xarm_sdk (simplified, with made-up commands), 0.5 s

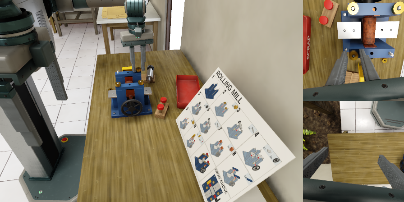R 368 -477 1139, 0 0 -100, 0 100 0, 128. L 519 13 982, 0 0 -100, -95 -30 0, 31. Base. Camera 593 -789 1424, -1 79 -62, 100 2 0
right.set_servo_cartesian([368.4, -477.1, 1138.8, 179.9, -0.1, -179.9])
right.set_gripper_position(850)
left.set_servo_cartesian([518.7, 12.8, 982.1, 179.8, 0.3, -72.6])
left.set_gripper_position(203)
base.move(0.0, 0.0, 0.0)

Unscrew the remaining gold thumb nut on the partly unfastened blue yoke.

right.set_servo_cartesian([368.3, -477.2, 1138.7, 179.8, -0.1, -179.9])
left.set_servo_cartesian([519.0, 12.8, 982.3, 179.9, 0.1, -60.7])
left.set_gripper_position(105)
